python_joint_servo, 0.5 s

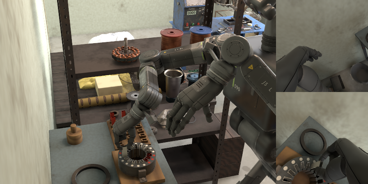R joints 69 34 -81 106 37 -84 78, 502 -105 111, -1 -1 -100, 100 -10 -1, 5, tips 15 33 124, 16 60 125, 6 45 63, -10 42 56, -22 42 50. L joints 105 55 -62 113 82 -103 54, 424 239 431, 0 0 -100, -100 0 0, 96, tips 15 12 123, 21 -106 124, 4 -106 125, -13 -107 122, -28 -104 102. Torso joints 349. Camera 806 901 964, -29 -81 -50, -94 34 0
right.servo_j([1.212, 0.586, -1.413, 1.849, 0.642, -1.463, 1.354])
right.gripper.move(0.005)
right.move_thumb(0.015, 0.033, 0.124)
right.move_index(0.016, 0.060, 0.125)
right.move_middle(0.006, 0.045, 0.063)
right.move_ring(-0.010, 0.042, 0.056)
right.move_little(-0.022, 0.042, 0.050)
left.servo_j([1.833, 0.962, -1.090, 1.978, 1.424, -1.797, 0.945])
left.gripper.move(0.096)
left.move_thumb(0.015, 0.012, 0.123)
left.move_index(0.021, -0.106, 0.124)
left.move_middle(0.004, -0.106, 0.125)
left.move_ring(-0.013, -0.107, 0.122)
left.move_little(-0.028, -0.104, 0.102)
torso.move(0.349)

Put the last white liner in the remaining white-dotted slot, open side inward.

right.servo_j([1.181, 0.582, -1.459, 1.817, 0.598, -1.405, 1.380])
right.gripper.move(0.000)
right.move_thumb(0.015, 0.037, 0.123)
right.move_index(0.016, 0.056, 0.124)
right.move_middle(0.006, 0.044, 0.064)
right.move_ring(-0.011, 0.043, 0.056)
right.move_little(-0.022, 0.041, 0.051)
